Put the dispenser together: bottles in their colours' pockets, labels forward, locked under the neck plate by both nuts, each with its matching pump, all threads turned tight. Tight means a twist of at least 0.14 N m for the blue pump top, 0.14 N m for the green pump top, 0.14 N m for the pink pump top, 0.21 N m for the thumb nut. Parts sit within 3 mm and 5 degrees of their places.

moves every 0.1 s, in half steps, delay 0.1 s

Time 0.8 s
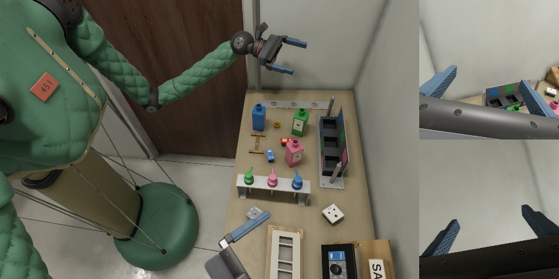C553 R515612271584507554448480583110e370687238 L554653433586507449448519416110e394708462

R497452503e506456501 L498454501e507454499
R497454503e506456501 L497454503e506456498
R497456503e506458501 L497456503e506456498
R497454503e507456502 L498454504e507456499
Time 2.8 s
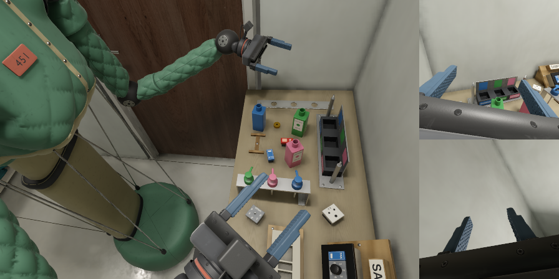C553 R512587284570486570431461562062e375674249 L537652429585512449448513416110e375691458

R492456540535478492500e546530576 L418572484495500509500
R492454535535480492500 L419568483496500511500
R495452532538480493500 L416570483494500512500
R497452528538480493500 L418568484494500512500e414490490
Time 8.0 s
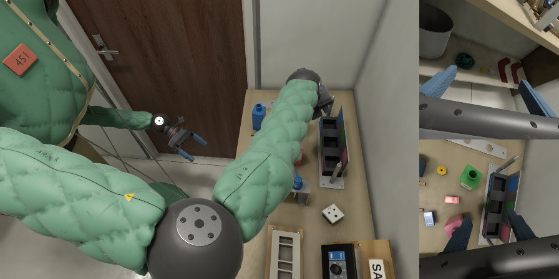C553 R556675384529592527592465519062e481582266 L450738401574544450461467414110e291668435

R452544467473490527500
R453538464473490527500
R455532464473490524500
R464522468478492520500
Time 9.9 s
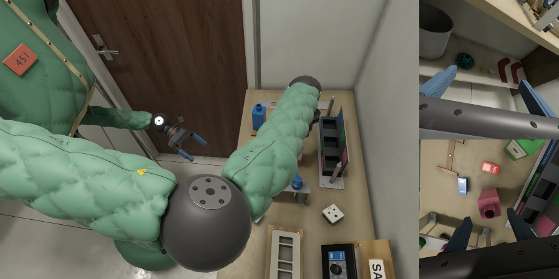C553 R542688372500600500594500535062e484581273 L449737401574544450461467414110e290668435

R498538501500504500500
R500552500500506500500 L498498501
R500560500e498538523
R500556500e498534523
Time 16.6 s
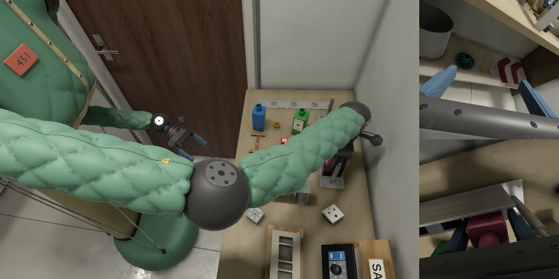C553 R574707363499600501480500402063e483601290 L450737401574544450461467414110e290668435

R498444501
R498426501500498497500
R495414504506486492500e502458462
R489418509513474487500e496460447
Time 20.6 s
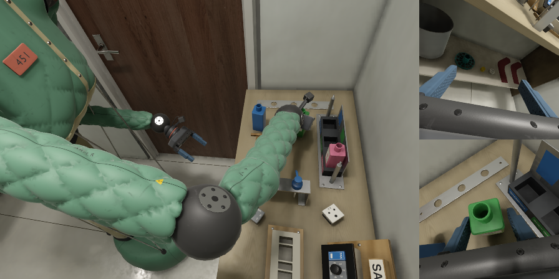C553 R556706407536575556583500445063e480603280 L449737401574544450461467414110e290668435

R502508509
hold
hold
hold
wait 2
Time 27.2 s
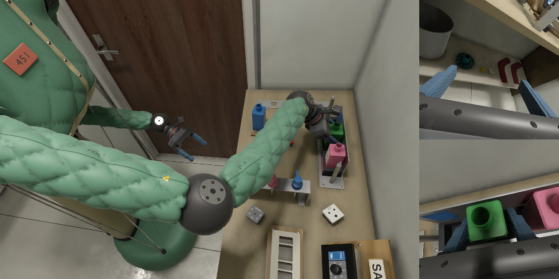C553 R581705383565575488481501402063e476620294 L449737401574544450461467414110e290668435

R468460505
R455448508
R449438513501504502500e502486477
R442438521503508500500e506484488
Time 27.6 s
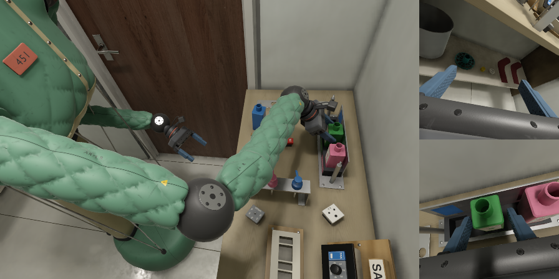C553 R576699384565575488481501402063e476617289 L449737401574544450461467414110e290668435

R438444538504512499500e505492506
R430452554506514501500e503504523
R425462569507516502500e503514539
R425470569506518501500e501520546
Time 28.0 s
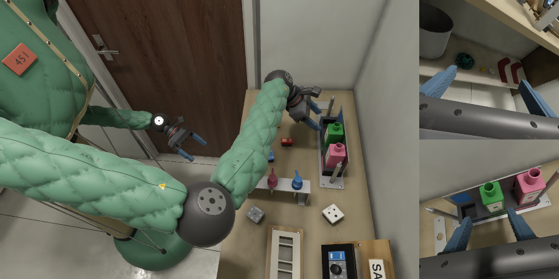C553 R563687392564576486474504404063e477615289 L449737401574544450461467414110e290668435

R422478572506518501500e499524552
R422484572507516499500e497526557
R418490574507516499500e494530562
R420494573504518499500e491532564
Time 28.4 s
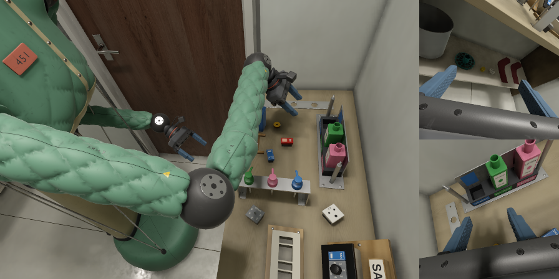C553 R547683406561577482462508408063e477620298 L449737401574544450461467414110e290668435

R422498572504518499500e489532568
R419504571506516498500e484536569
R422506569506516498500e482536566
R422510566506516498500e479536569
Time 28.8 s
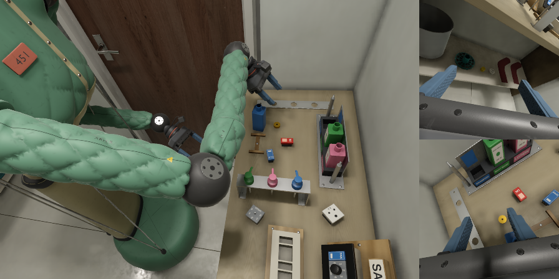C553 R529683423559577477450513414063e473628315 L449737401574544450461467414110e290668435

R428510561504516499500e478532565
R435512550504512499500e479528556
R457510533504508499500
R473508517502506499500 L499498498
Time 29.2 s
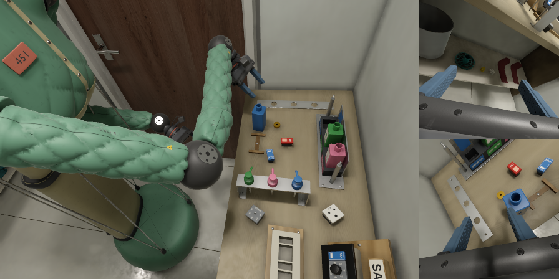C553 R516686434557578474443515420063e470633324 L449737401574544450461467414110e290668435

R489502506
hold
hold
hold
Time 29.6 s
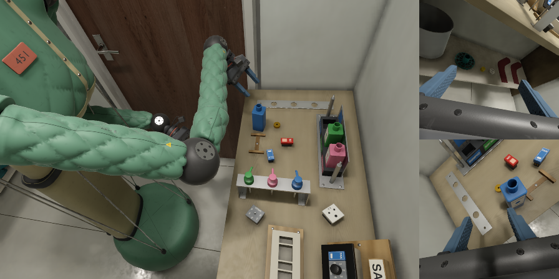C553 R513687437557577473441516421063e468635327 L449737401574544450461467414110e291668435

hold
hold
R497496497
R499496496
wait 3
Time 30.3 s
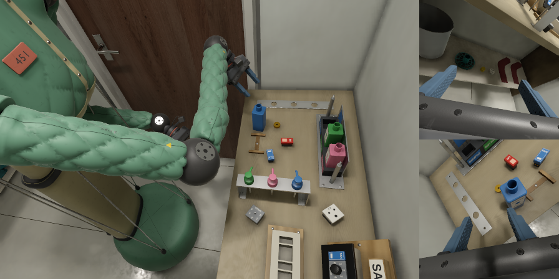C553 R513687437557577473441516421063e468635327 L449737401574544450461467414110e291668435

R498498491498498501500
R495498481497494503500
R494502464493490503500
R492504449487484506500e512486457
R489506442485482507500e514482450
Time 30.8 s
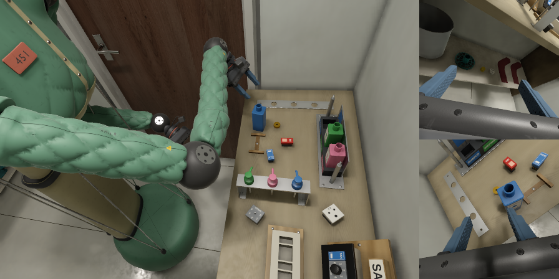C553 R513688433557578473444513418063e469635323 L449737401574544450461467414110e291668435

R486506442485482507500e512484451
R486506457489488506500e505492465
R491502474493492503500
R496498488497496503500
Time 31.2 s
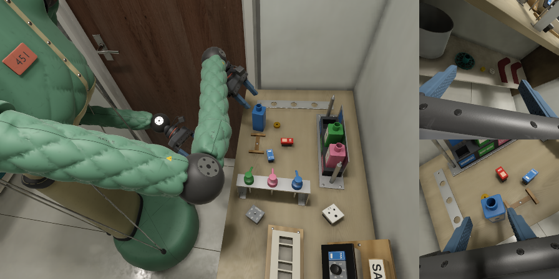C553 R510689422557577472453502412063e471632313 L449737401574544450461467414110e290668435

hold
hold
hold
R499506496
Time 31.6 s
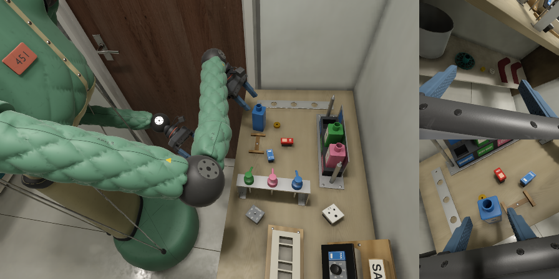C553 R510689421556578472455500411063e471631312 L449737401574544450461467414110e291668435

R503516495500498500500
R509534492500494500500
R517546489500492500500e495506494
R519554485500494500500e495508494
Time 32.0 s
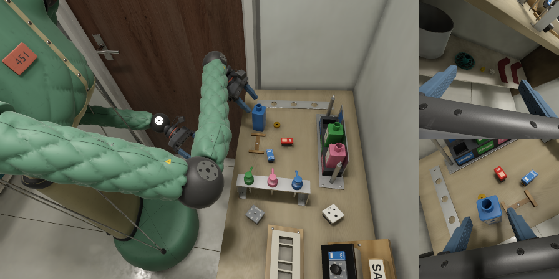C553 R512695420557578473457500410063e470633311 L449737401574544450461467414110e291668435

R521548485500496500500e495508494
R521542485e495510497
R521532488500498500500
R515524490
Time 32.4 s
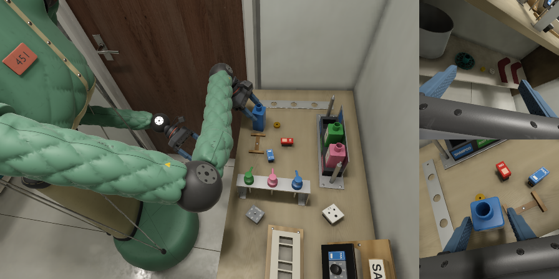C553 R516704418557578474459500409063e469634310 L449737401574544450461467414110e290668435

R509514492
hold
hold
hold
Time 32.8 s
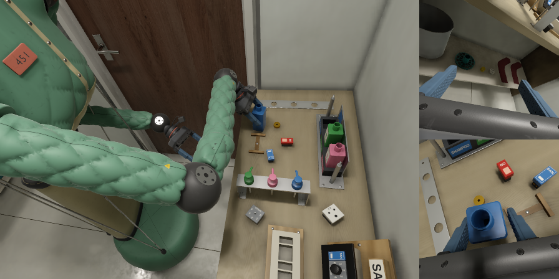C553 R519708416557578475460500408063e469635310 L449737401574544450461467414110e290668435

R499498498502500499477
hold
R499496498500500500500
hold
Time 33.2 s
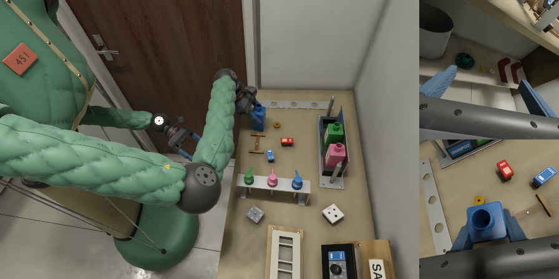C553 R519708417558578475460500408046e468635310 L449737401574544450461467414110e290668435

R497492500
R496484498
R503476497500500500490
R512472496
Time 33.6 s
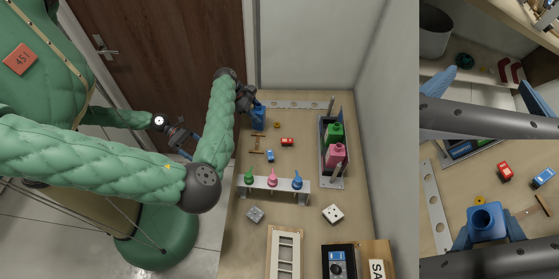C553 R519706417558578475460500408046e469635310 L449737401574544450461467414110e290668435

R529470492500498500500e515476496
R551464487500496500500e521466491
R574458483500492500500e524460488
R586462482500490500500e523462487
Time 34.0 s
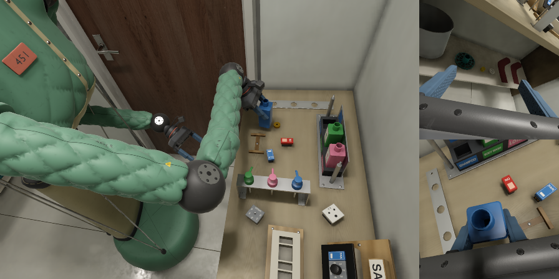C553 R527700415558578476462499408046e472630308 L449737401574544450461467414110e291668435

R596464479502488499500e522460490
R599470479502488499500e519464492
R603474478500488500500e519464498
R603482478500490500500e517470505
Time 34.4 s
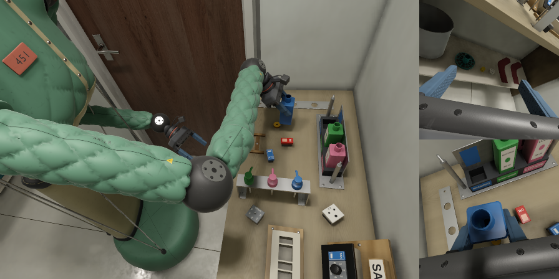C553 R547694411560578481470500405046e476622306 L449737401574544450461467414110e290668435

R605484477502490499500e515472509
R603488478502488499500e514478517
R597492480500488497500e511480520
R584496483499490498500e509486526
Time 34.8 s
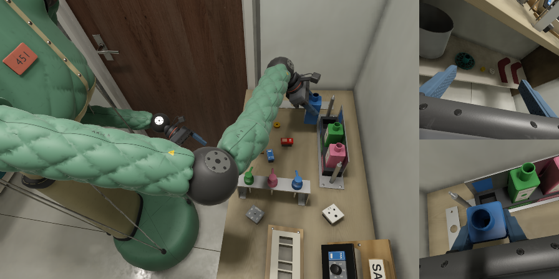C553 R570692407561578485477500403046e479616307 L449737401574544450461467414110e290668435

R564498487500494500500e505490525
R541500490
R521500494
R505498496
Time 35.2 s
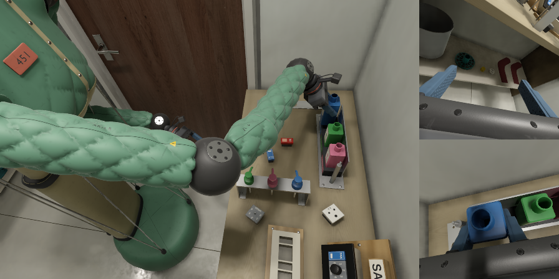C553 R582693405561578487480500402046e481613311 L449737401574544450461467414110e290668435

hold
hold
hold
hold
R506500498
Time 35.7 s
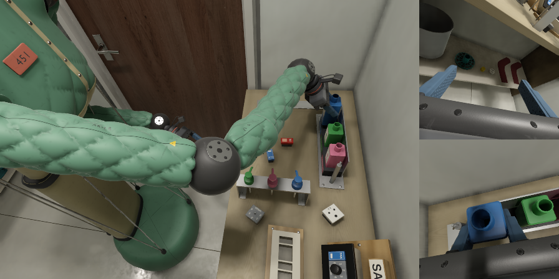C553 R583693404561578488480500402046e481614311 L449737401574544450461467414110e290668435

R512506496
R510512497
R505516496500498500500
R500518497
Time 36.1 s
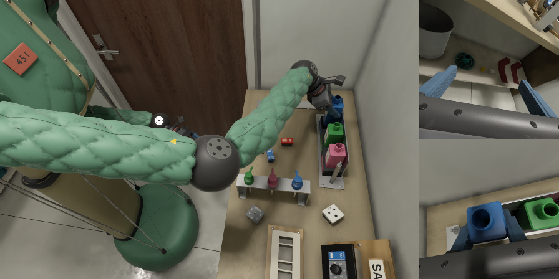C553 R585695404561578488481500402046e481614313 L449737401574544450461467414110e290668435

R499522496
R497530497
R496536498
R497530500e493514523
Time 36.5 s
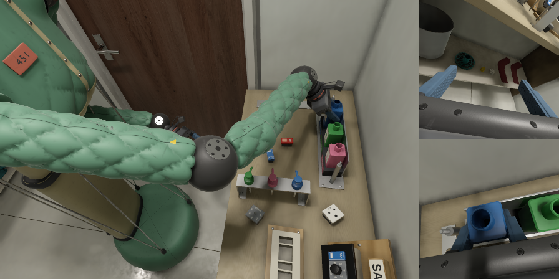C553 R585701404561578488481500402046e479617315 L449737401574544450461467414110e290668435

R497518500e498506520
R499506498
hold
hold
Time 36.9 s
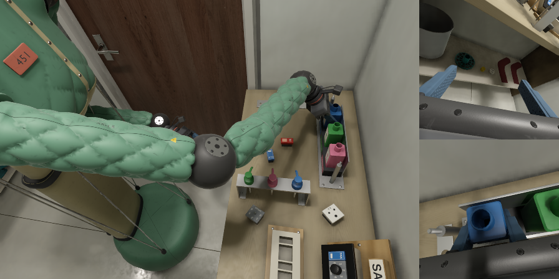C553 R585705404562578488481500402046e479619317 L449737401574544450461467414110e290668435

R497498497501500502517
hold
hold
hold
R493490501
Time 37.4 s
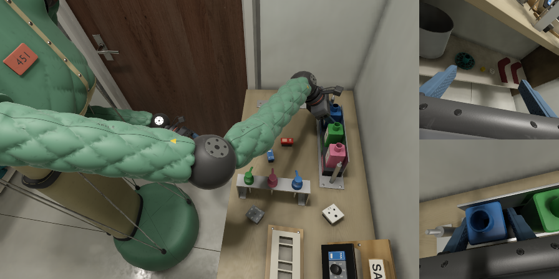C553 R585706404561578489481500402063e478619317 L449737401574544450461467414110e290668435

R487484500
R477470500
R465454505
R459446507
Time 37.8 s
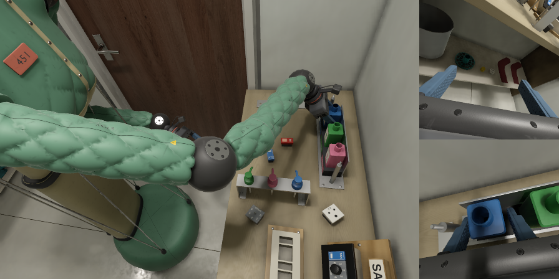C553 R582702405561578489481500402063e479618312 L449737401574544450461467414110e290668435

R461452506e506484479
R461466516e506486495
R456484531
R451502548
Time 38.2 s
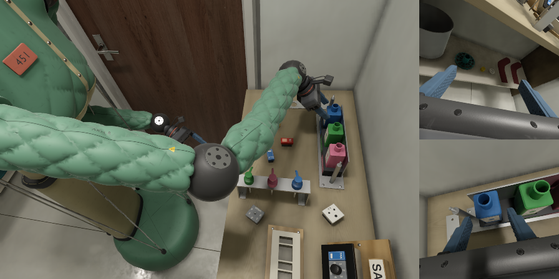C553 R575694407561578489481500402063e480615309 L449737401574544450461467414110e290668435

R450512553
R459512548501500502500
R472508533
R484504515
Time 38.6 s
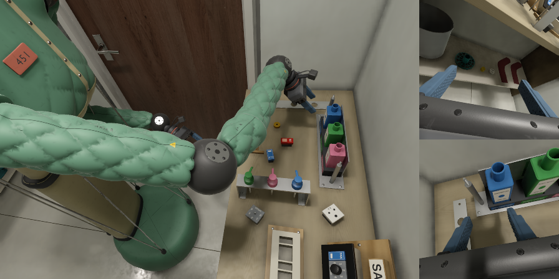C553 R566696417561579489481500402063e479618314 L449737401574544450461467414110e290668435

hold
hold
R499496498
hold
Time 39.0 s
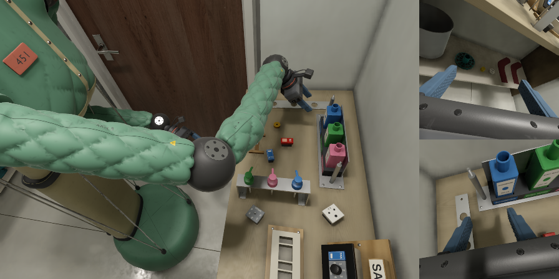C553 R564697419560579489481501402063e478619316 L449737401574544450461467414110e290668435

hold
hold
R497496497
R498496494 B500502500
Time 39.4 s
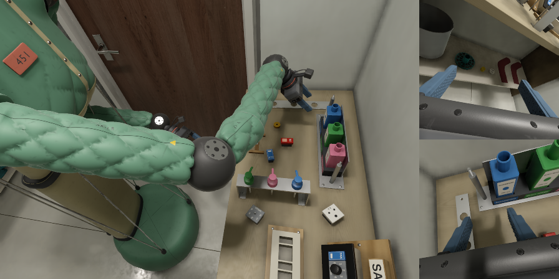C553 R564697419560579489481501402063e478619316 L449737401574544450461467414110e290668435

R498496491 B500503500
R497496490e504494499 B501504500
R496496488 B501505500
R495496484 B501507500
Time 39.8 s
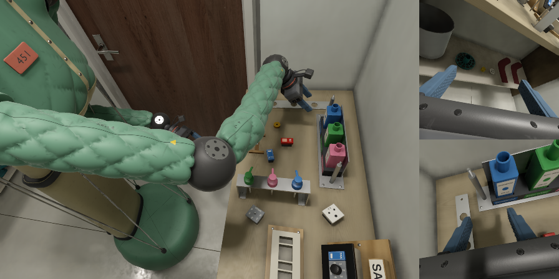C553 R564697419560579489481501402063e479619316 L450737402574544450461467414110e291668436

R493498482 B501508500
R494496479 B501509500
R494496477 B501510500
R493496475 B501512500
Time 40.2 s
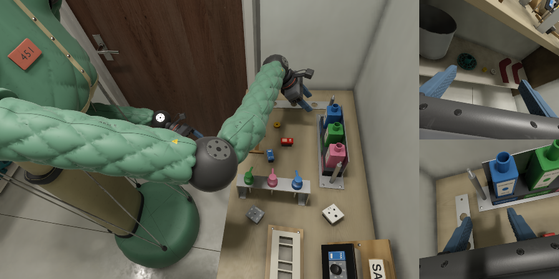C553 R564697419560579489481501402063e479619315 L450737406574544450461467414110e291668439

R493496475 B501513501
R493498472 B501513501
R493498469 B502514500
R492498468e500496477 B502514500
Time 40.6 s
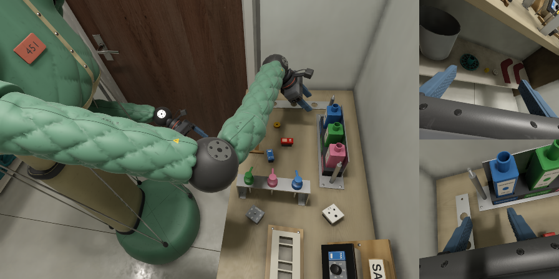C553 R564697419560579489482501402063e480619315 L451737411574544450461467414110e292668444

R492498465 B502515500
R491496466 B502516500
R491496466 B502517500
R492496465 B502517500
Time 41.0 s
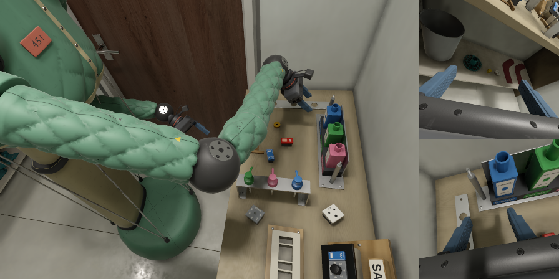C553 R564697418560579489481501402063e480618315 L453737417574544450461467414110e294668450

R491496466 B502517501
R491498461e497496471 B502518501
R491496464 B502518500
R493496462 B502518500
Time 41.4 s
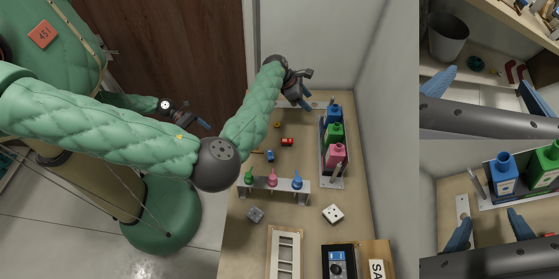C553 R564697419560579489482501402063e481618315 L454737425575544450462467414110e295668457

R491496466 B502518500
R491498464 B502518500
R491498464 B502517500
R491496464e496494473 B501517501
